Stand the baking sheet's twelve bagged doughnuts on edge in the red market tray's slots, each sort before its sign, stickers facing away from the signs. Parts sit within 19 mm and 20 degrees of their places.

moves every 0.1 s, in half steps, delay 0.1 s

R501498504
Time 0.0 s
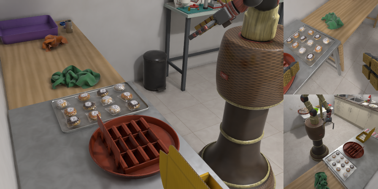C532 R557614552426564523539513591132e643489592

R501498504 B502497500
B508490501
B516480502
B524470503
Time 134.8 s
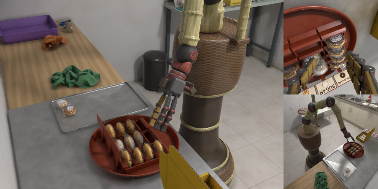C532 R513666464459576450527457414072e560521547

R415498585470560473500e454502531
R408500589470560473500e446502531
R402502590470558473500
R395502590468558473500
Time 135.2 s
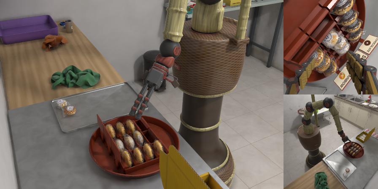C532 R495666481454575452480439424073e551520554

R393502590468560473500
R393504588466560474500
R391504587466558474500
R386506586465558476500
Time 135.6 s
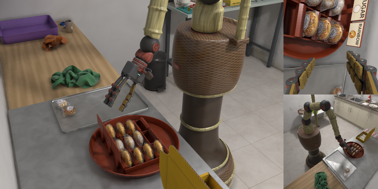C532 R472668500449573455441432456073e539522565

R384506584465558476500
R383510583465558476500
R383508581463558477500
R387510575463558479500
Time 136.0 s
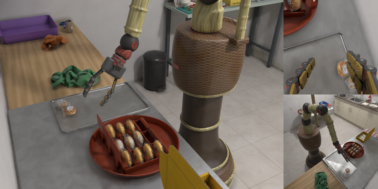C532 R447670516445572458420440502073e526526575

R394508569461558479500
R406508558461558479500
R416508551462556481500
R432506541464550483500
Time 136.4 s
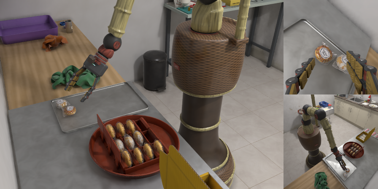C532 R426673530440571463423461550073e515532582

R448506530467544486500
R464504522475536490500
R479504514481526492500
R487500507491514496500
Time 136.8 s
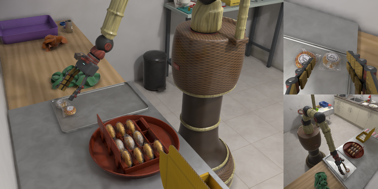C532 R415675536437569466438481576073e509537585

R495502505496506499500
R499500504498502501500
hold
hold
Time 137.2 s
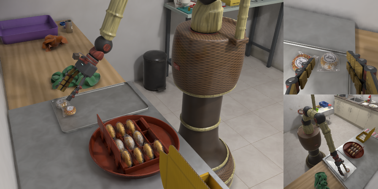C532 R414676536436569466442485580073e508538585

hold
R497512497
R492528492
R489542490500502500500
R490540494500502500496
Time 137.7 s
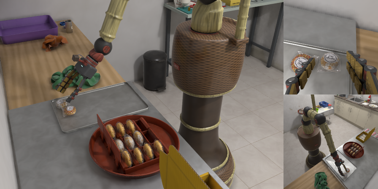C532 R413679535436569466442485580073e507541584

R496532499
R501518502
hold
R503502503
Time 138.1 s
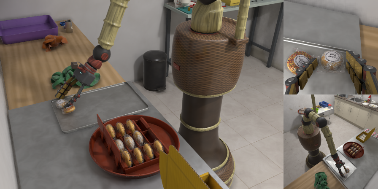C532 R411686534436569467442485580070e504547582

hold
R501500502502500499490
R501498502500500500490
R501498504500500500490
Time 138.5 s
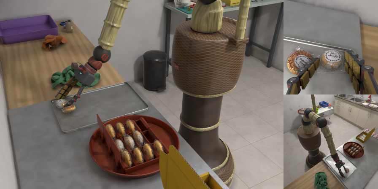C532 R411686534436569467442485580065e504548582

R501498504500500500490
R503498503500500500490
R502500501500500500490
R502500501502500499490
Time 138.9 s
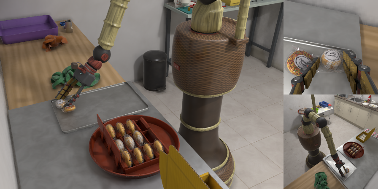C532 R411686534436569467442485580057e504548582

R501498502502500499490
hold
hold
R501490504
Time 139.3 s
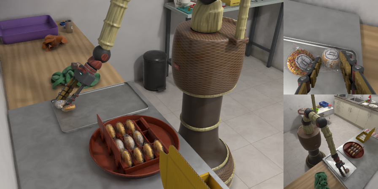C532 R411686534436570467442485580043e504548582

R501474504
R506456498499498502500
R513442486499496502500
R526440472500494500500
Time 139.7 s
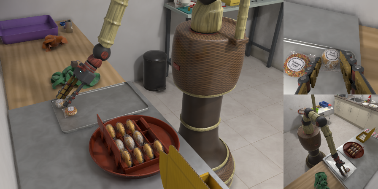C532 R412683534436569467442484580043e506545583

R537446461500492500500
R539460461500492500500
R531476469500494500500
R519486478499496498500
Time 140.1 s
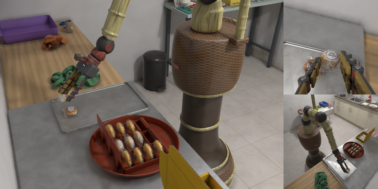C532 R418672527437569464438484577043e512536581

hold
hold
hold
hold
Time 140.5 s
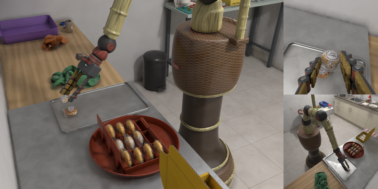C532 R421671524438569463437484576043e513535580

hold
hold
hold
hold
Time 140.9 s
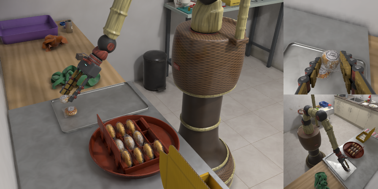C532 R421671524438569463437485576043e513535580

hold
hold
R502494501501498502500
R504490501503496503500
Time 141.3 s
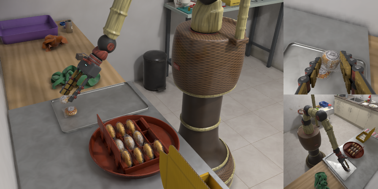C532 R421671524438569463437485576043e513535580

R508486498507490504500
R520482491517476510500
R539478482529460517500
R562476467540446525500
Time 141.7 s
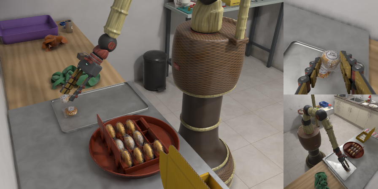C532 R422669523439569462431477569043e514533580

R579472456547438529500
R597474445549432530500
R608474438547432531500
R615478434546432531500
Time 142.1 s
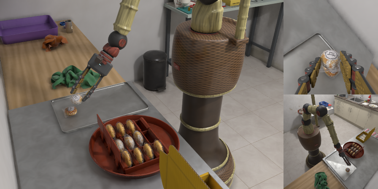C532 R438664514442570459419447524043e523526576

R617480434546432531500
R617482432546430533500
R617486432544430534500
R617490432542430534500
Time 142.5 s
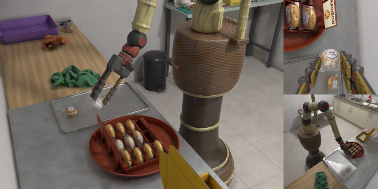C532 R465661498447571454441430459043e538519567

R615492434543430536500
R613498435543430536500
R607500437541430537500
R597504443539428537500
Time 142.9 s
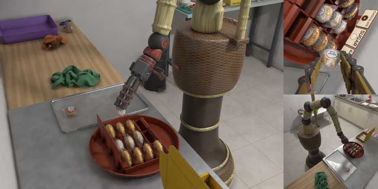C532 R486660485451572452483438423043e547517561

R583508455539430537500
R565510464534436534500
R549514475529444530500
R531522486520456522500
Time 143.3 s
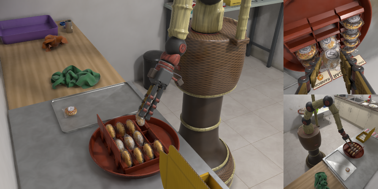C532 R504662474455574449538464415043e555517554

R519530493512472515500
R508534498506486507500
R504532501
R501522502
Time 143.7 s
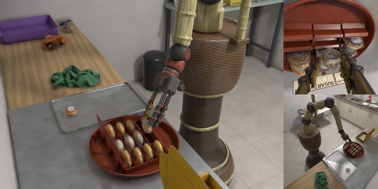C532 R509670472459574448560479423043e555523548

R501516504
R501508504
R501504504
R501508502
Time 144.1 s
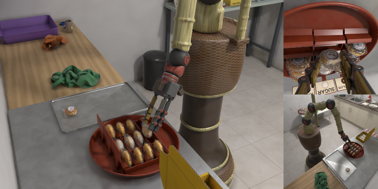C532 R509673472459574447560479423043e554525547

R499516502501498498500
R501518504503498495500
R502512506504498493524
R503504505503498495500
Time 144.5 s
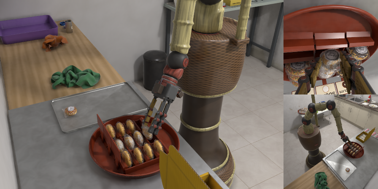C532 R509677472461576448560479423043e553528546

hold
hold
hold
hold
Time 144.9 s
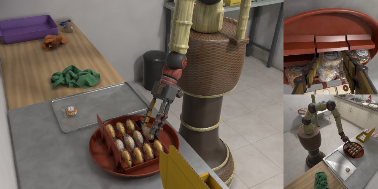C532 R509678472462577449561479423058e552528546

hold
hold
hold
hold
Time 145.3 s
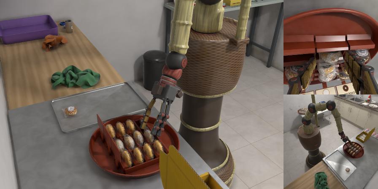C532 R509678472462577449561479423067e552528546

hold
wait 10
R505484503
R507472504
R512456507
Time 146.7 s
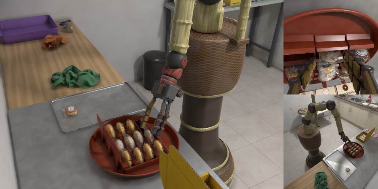C532 R509675472462577449561478423067e553526547

R514450513497504497500
R502450514491518490500
R484466519485534483509
R458482528476556473500
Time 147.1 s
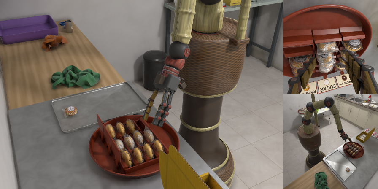C532 R510667474462577449553473420067e555520551

R434492538466574466500e471506508
R408496551461584463500e457510511
R392498560457586462500
R381502567455588462500
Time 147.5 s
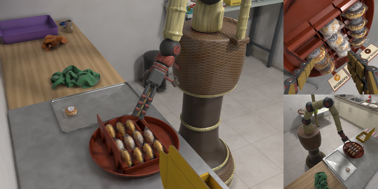C532 R495666482454575453497446416076e550519555

R378500570453588465500
R377502568452586467500
R377506568451586470500
R378510570449586470500
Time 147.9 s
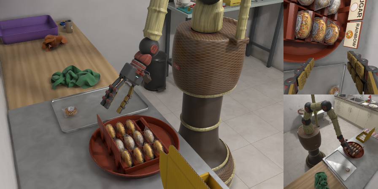C532 R469668496446574459439432459076e539523562

R377510568449584472500
R383512566448584474500
R390514562444584476500
R407514554443584480500
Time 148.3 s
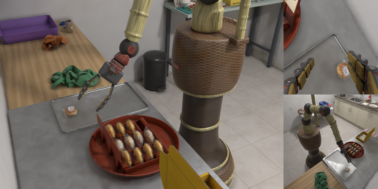C532 R444671509439572467421446528076e528530568

R423512545445580481500
R445510533453568486500
R461508525462554489500
R481508515476536494500
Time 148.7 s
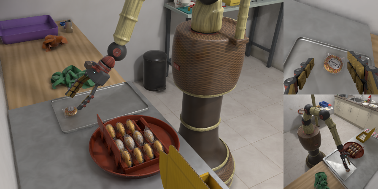C532 R428674517433570475445476580076e521537571

R491504506487518497500
R499500502
hold
hold
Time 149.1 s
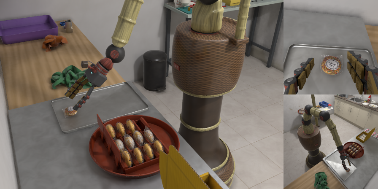C532 R426675518432570477455485588076e520540571

R498514507
R492530508
R490544509500502500500
R489540505499502502496
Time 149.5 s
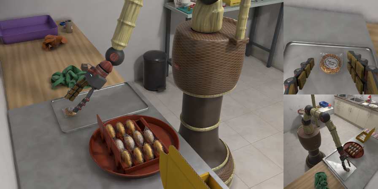C532 R425680519432570478455484588076e518543571

R495532503
R499516502
R501502502
hold
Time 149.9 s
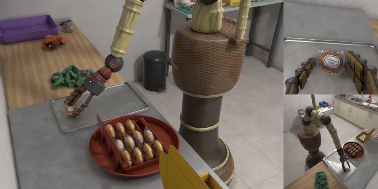C532 R424686519431569478456484588072e516549569

hold
R501496504499500498473
hold
hold
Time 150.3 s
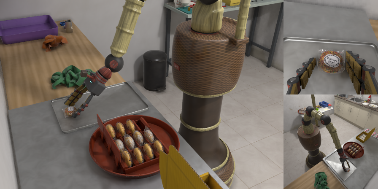C532 R424686519431569478456485588066e516549570

hold
hold
hold
R502494501
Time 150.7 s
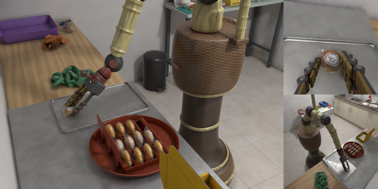C532 R424686519432569478456485588046e516549570

R501482502
R502466501
R513448494500498500500
R528442482500494500500
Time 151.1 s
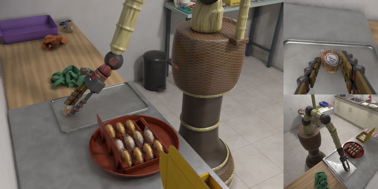C532 R424682519432569478456485588046e517547570

R546444469500492500500
R556454462500490500500
R549468466500492500500
R535482474500494500500
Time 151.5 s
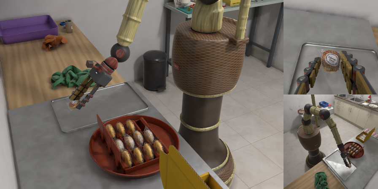C532 R434672512433569474450484585046e524537570

R518492489500496500500
R508496498
hold
hold
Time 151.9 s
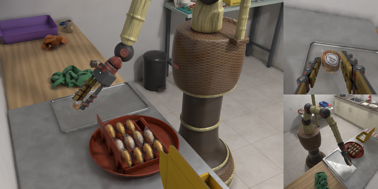C532 R437671509433569472449484584046e526535569

hold
hold
hold
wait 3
R505494503505492503500
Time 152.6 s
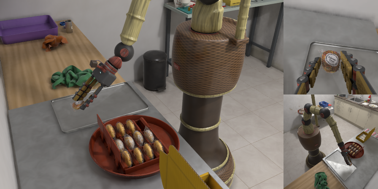C532 R437671509433569472449484584046e526535569

R511494501514482505500
R526494495530460511500
R543492489544438519500
R566490483555422527500
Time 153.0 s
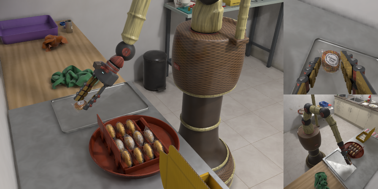C532 R442671508436570468430464562046e528533569

R583488478560416530500
R594486473560414532500
R600486472561412534500
R602488471559412536500
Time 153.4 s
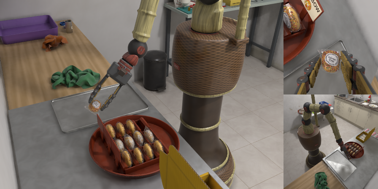C532 R458669503441571462423436502046e533528567

R602486471557412537500
R602488471556410539500
R602488471554410540500
R596488473551410543500
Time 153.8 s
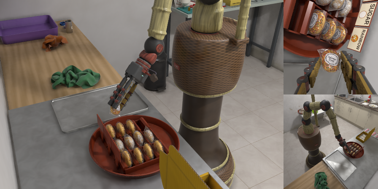C532 R482667496448572455472435429046e544521563

R587488475549410543500
R573492481547412544500
R558494483542420541500
R537504490531436533500
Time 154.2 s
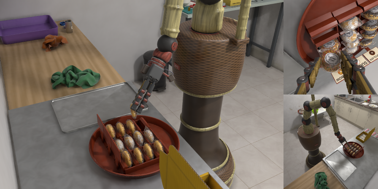C532 R497665491454573449533461414046e549518562

R521514494521456524500
R510524499511476511500
R504526501
R501522504
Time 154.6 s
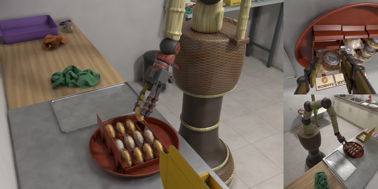C532 R501670490458574448560479423046e549520560

R501516504
R501508504
R501504504
R501506502499498498500
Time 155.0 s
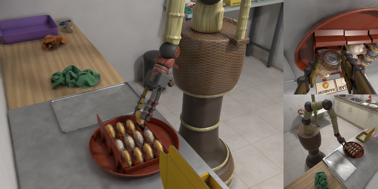C532 R501673490458574447560479423046e548523558

R501516504501498498500
R501516504503498495500
R503510503502498493521
R503502503
